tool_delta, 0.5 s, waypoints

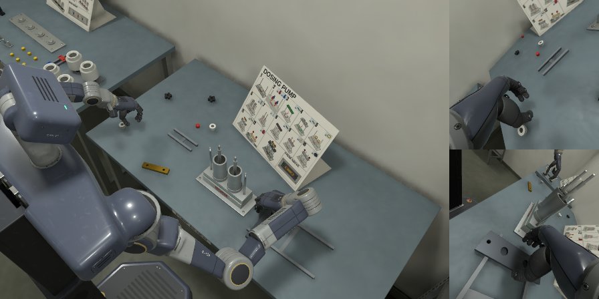R 149 1199 622, 0 100 0, -77 0 64, 68, tips 15 5 125, 21 88 126, 4 88 125, -12 89 122, -28 91 109. L -382 1160 1036, 0 100 -1, -80 -1 -60, 28, tips 15 -25 124, 24 -69 126, 6 -68 125, -10 -40 66, -21 -39 60. Base. Camera 2123, 0 79 61, 100 0 0

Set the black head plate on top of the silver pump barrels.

R500500500500500500501t500500500i500500500m500500500r500500500l500500501 L416528542500501497499t500500500i500500500m500500500r500500500l500500499 B500500500
